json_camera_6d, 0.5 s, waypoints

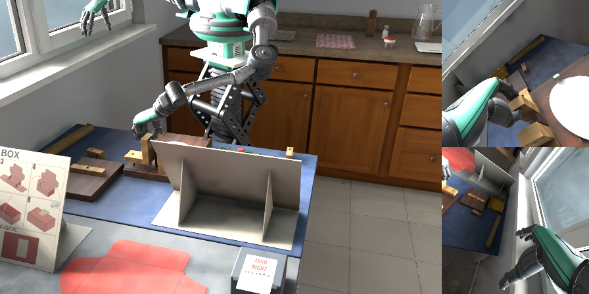R -513 -490 1764, -1 89 47, -55 38 -74, 96, tips 15 -12 123, 21 106 124, 4 106 125, -13 107 122, -28 104 102. L -252 -26 1438, -9 87 49, 95 22 -21, 17, tips 15 -31 124, 24 -62 126, 6 -63 125, -10 -43 56, -22 -42 51. Base. Camera 1542, 0 -89 -46
{"right": {"position": [-0.513, -0.490, 1.764], "rotation": [0.834, 0.264, -0.485, -0.552, 0.383, -0.740], "gripper": 0.096, "thumb": [0.015, -0.012, 0.123], "index": [0.021, 0.106, 0.124], "middle": [0.004, 0.106, 0.125], "ring": [-0.013, 0.107, 0.122], "little": [-0.028, 0.104, 0.102]}, "left": {"position": [-0.252, -0.026, 1.438], "rotation": [0.294, -0.447, 0.845, 0.952, 0.220, -0.214], "gripper": 0.017, "thumb": [0.015, -0.031, 0.124], "index": [0.024, -0.062, 0.126], "middle": [0.006, -0.063, 0.125], "ring": [-0.010, -0.043, 0.056], "little": [-0.022, -0.042, 0.051]}, "base": [0.000, 0.000, 0.000]}

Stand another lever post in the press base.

{"right": {"position": [-0.512, -0.490, 1.764], "rotation": [0.834, 0.264, -0.485, -0.552, 0.383, -0.741], "gripper": 0.096, "thumb": [0.015, -0.012, 0.123], "index": [0.021, 0.106, 0.124], "middle": [0.004, 0.106, 0.125], "ring": [-0.013, 0.107, 0.122], "little": [-0.028, 0.104, 0.102]}, "left": {"position": [-0.252, -0.015, 1.444], "rotation": [0.294, -0.447, 0.845, 0.951, 0.221, -0.214], "gripper": 0.002, "thumb": [0.019, -0.055, 0.116], "index": [0.021, -0.046, 0.120], "middle": [0.006, -0.053, 0.120], "ring": [-0.011, -0.043, 0.056], "little": [-0.022, -0.042, 0.051]}, "base": [0.000, 0.000, 0.000]}
